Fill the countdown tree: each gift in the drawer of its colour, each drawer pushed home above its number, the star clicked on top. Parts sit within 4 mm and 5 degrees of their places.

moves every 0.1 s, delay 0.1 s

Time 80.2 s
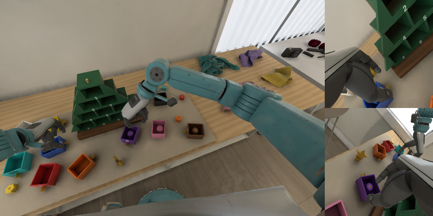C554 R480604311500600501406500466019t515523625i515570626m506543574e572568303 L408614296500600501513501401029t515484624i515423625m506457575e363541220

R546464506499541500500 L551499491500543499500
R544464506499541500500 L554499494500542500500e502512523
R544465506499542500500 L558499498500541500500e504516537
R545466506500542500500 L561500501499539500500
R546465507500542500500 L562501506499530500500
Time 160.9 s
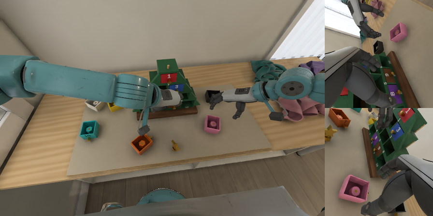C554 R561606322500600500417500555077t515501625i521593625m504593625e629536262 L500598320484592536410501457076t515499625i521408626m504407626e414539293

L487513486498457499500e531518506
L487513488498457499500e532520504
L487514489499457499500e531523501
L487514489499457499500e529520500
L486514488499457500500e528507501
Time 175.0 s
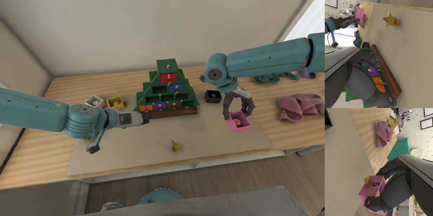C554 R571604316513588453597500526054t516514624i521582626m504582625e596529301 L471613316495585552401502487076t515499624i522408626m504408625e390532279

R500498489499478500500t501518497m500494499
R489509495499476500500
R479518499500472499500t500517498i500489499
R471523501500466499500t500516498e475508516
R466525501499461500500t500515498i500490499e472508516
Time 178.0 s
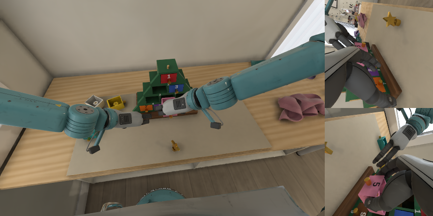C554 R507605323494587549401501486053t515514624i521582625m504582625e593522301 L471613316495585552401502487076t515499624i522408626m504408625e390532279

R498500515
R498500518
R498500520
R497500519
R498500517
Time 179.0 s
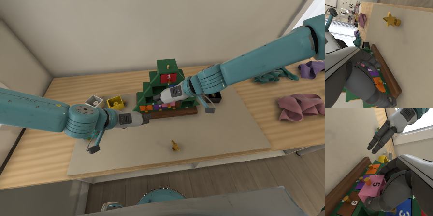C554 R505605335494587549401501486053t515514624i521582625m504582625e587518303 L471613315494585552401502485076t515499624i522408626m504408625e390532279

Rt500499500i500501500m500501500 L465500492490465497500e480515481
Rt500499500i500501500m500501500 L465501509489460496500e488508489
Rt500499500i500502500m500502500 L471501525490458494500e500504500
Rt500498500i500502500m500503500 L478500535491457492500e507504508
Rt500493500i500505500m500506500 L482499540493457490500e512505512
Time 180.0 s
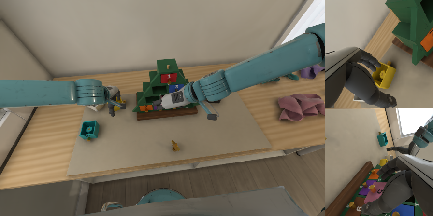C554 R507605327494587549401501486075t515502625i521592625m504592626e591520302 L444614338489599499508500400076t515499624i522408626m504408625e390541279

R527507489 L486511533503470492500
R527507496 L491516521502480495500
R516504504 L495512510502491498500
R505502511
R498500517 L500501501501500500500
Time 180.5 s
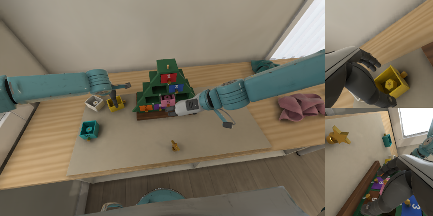C554 R518608326494587549401501486076t515501625i521592626m504592626e601523296 L439619351500600500546500411076t515499624i522408626m504408625e397547284

R497500518 L500500500
R498500516
R498500513
R499499508
hold
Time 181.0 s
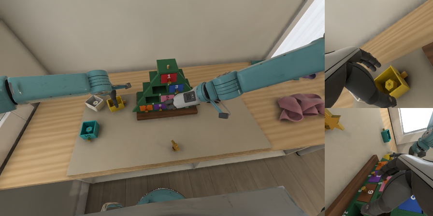C554 R517608333494587549401501486076t515501625i521592626m504592626e597521299 L439619350500600500546500411076t515499624i522408626m504408625e397547284

R501500495
R502500487
R503500475
R504499469
R503499479
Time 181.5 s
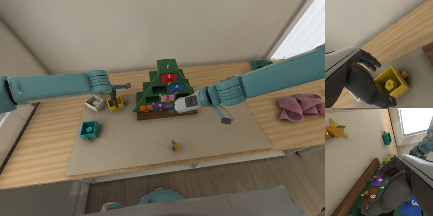C554 R518608324494587549401501486076t515501625i521592626m504592626e602524296 L439619351500600500546500411076t515499624i522408626m504408625e397547284

R501500492
hold
hold
L500512500t500498500i500502500m500503500
L500523501499500500500t500492500i500507500m500508500
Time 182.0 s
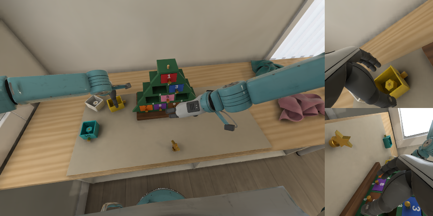C554 R518608322494587549401501486076t515501625i521592626m504592626e603524295 L439620351500600501546500411076t515499624i522408626m504408625e397547284

L500520501t500489500i500511500m500512500
L500509500t500497500i499500500m500502500
L500503499t501492500i499505500m500503500
Lt500499500i500502500m500503500
Lt500497500m500505500
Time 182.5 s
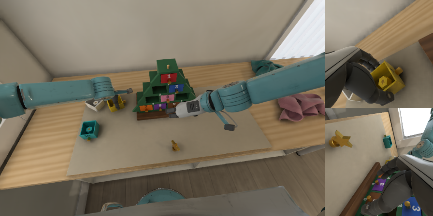C554 R518608322494587549401501486076t515501625i521592626m504592626e603524295 L439627351500600500546500411057t515488625i521416626m504417626e398551284

Lt500496500i500502500m500502500
Lt501481498i500510499m500505499
L500498500500501500500t502469494i499518497m500509498
L502490497500503500500t502467492i499520496m500511497
L504482493500505500500t502470493m500512497e492487497
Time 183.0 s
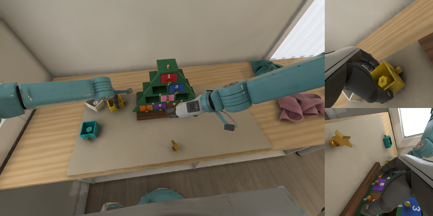C554 R518608322494587549401501486076t515501625i521592626m504592626e603524295 L440625350500600500544500410052t516486625i521419625m504418625e398550284

L509483481500510500500t501475495i500516498m501510498e488486494
L516487469500516500500t501480497i500513499m501508499
L521493458500523500500t500485498i500509499m500507499
L525497450500530500500t500489498i500507499m500505499
L527500446500534500500t500492499i500505500e481495484
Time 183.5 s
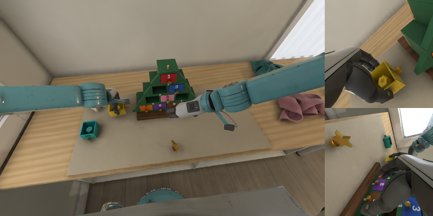C554 R518608322494587549401501486076t515501625i521592626m504592626e603524295 L447619335500600500517500401053t516486625i521419625m504418626e391546279

L528500446499536500500t500493499m500504499e485494487
L529500451499535500500t500489499i500506500m500505499e490496491
L528500458499531499500t500485498i500509499m500506499e496497496
L529501470499526499500t500483498i500510499e504497504
L530501483500521500500m500507499e512498512
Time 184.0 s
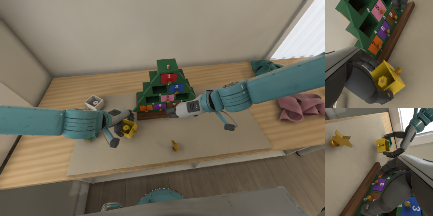C554 R518608322494587549401501486076t515501625i521592626m504592626e603524295 L462619310500600500457500410053t515487624i521419625m504419625e384544274

L532501498500519500500e519496518
L532503509499518500500t501484498i500509499m500506499e523494521
L529508513499516500500e524497520
L523513512500513499500t501485498i499508499e522501516
L513515508500508499500t501486498
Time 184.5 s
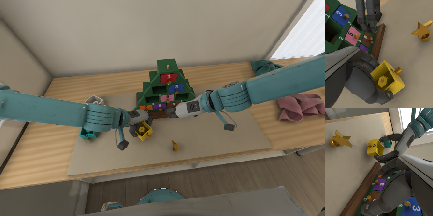C554 R518608322494587549401501486076t515501625i521592626m504592626e603524295 L478622311499600500430499429053t515487624i521419625m504419625e394543283

L505514503
L501509500500501500500
hold
hold
hold
R518500500 L500500501t500493500i500504500m500503500
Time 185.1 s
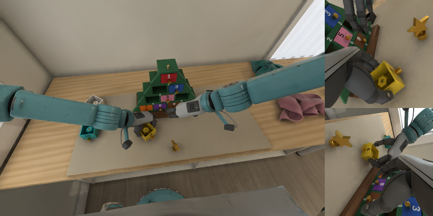C554 R518608322494587549401501486076t515501625i521592626m504592626e603524295 L481627312500600500426499433053t515487624i521419625m504419625e398545285

R535500500e526494477 L500501501t500500501i500501500m500501500
R541500499e529496472 Lt500501500i500499500m500499500
R537500498e529502471 L500500499t500501500i500498500m500498500
R523500499e520504480 Lt500501500i500497500m500497500
R509500500e507502492 L500499500t500502500i500497500m500497500
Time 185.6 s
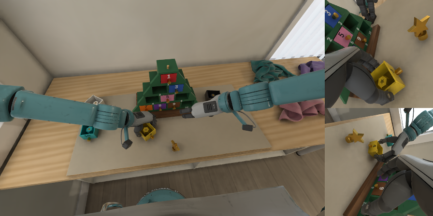C554 R534608322494587549401501486076t515501625i521592626m504592626e615523284 L481627313500600500426500433057t515489624i521418625m504417626e398545285

Re499499499 L500499501t500508500i500492500m500492500
Lt500509500i500492500m500492500
L500496500
R500500500 L500491500
L500486500
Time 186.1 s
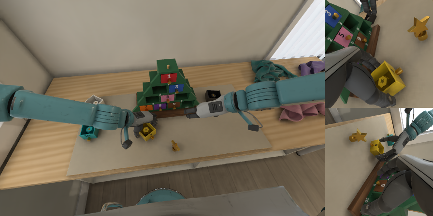C554 R536608321494587549401501486076t515501625i521592626m504592626e617523282 L481625312500600500426500433075t515498625i521408625m504408626e398544285

L500483499501500500500
L503483495507500506500
L508486490514500514500e519496512
L511490487519500518500e535499519
L511496487521499518500
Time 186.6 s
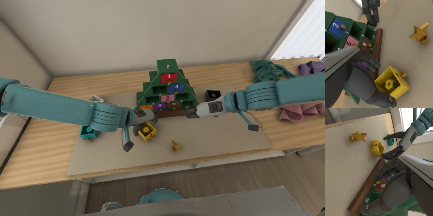C554 R536608321494587549401501486076t515501625i521592626m504592626e617524282 L482618311490599510426499433076t515499625i521408625m504408626e401541287

L508504491517499515500
L504510496511500510500
L501509499506500506500
hold
hold
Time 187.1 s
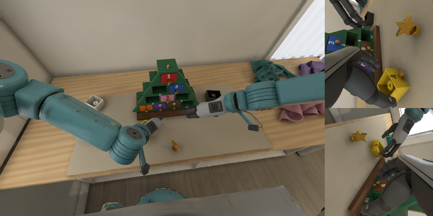C554 R536608321494587549401501486076t515501625i521592626m504592626e617523282 L485619308469588535427500432076t515499625i521408625m504408626e417545294

hold
hold
Lt500502500i499497500m501511498
Lt500507500i497492500m501528487
Lt501511499i496490499m502544465
Lt501510498i496491498m502533459
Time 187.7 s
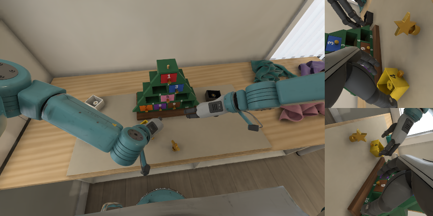C554 R536608321494587549401501486076t515501625i521592626m504592626e617523282 L485619308468588535427500432072t515506624i518400625m504440609e418545294

Lm502517466
hold
Lm500502493
hold
Lt500494502i500505502
L500495501498494498500t500487502i500513502
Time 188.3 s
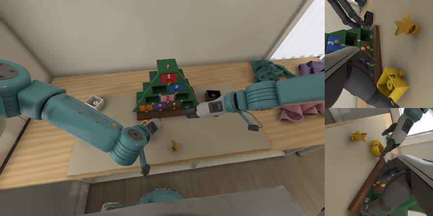C554 R536608321494587549401501486076t515501625i521592626m504592626e617524282 L485619308468588535427500432071t515512623i516395624m506457575e418545294

L499489503495487495500t500484501i500516501
L496490506493478491500t500488500i500512500e495501498
L494495509492470487500t500490500i500509500e494507497
L493499510492467485500t500489500i500512500
L493502509493466484500t500487500i500511500
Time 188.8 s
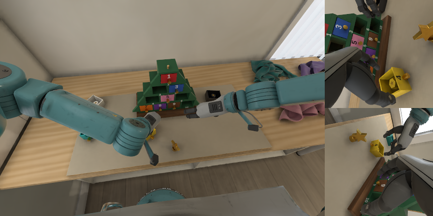C554 R536608322494587549401501486076t515501625i521592626m504592626e617524282 L483616310474596513456501410041t515492625i516415626m506457575e415548293

L493503508496468484500t500489500i500511500
L493504507498470485500t500491500i500505500e493517493
L494506505499476488500t500493500i500506500
L496508503500483492500t500497500
L498506501501490496500t500499499i500503499
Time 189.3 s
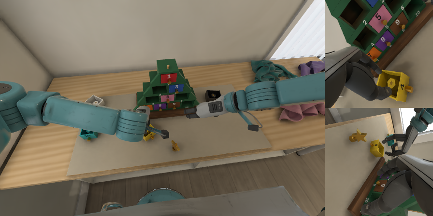C554 R536608322494587549401501486076t515501625i521592626m504592626e617524282 L480619313498600499508499400019t515477625i516428626m506457575e411558289

Lt500491498i500510498m500500498
Lt500499500i500501500m500499500
hold
Lt500502501i500499501
L500502500500502500500t500496500i499504500
